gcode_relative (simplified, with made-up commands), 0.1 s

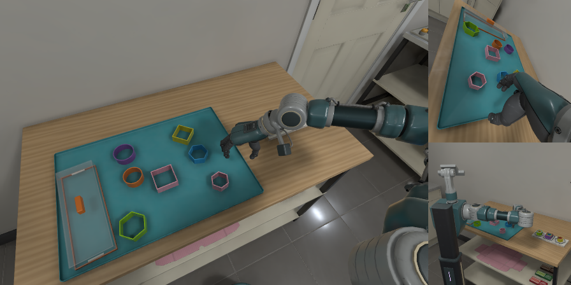R 402 -350 913, 1 -1 -100, 84 54 0, 63, tips 15 8 124, 24 85 125, 6 86 126, -10 40 66, -21 39 60. Base. Camera 231 10 1493, 36 -47 -80, -77 -64 3

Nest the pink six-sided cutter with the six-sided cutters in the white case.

G91 G1 X2.6 Y20.6 Z-0.4 A-0.1 B0.1 C3.5 S62.7
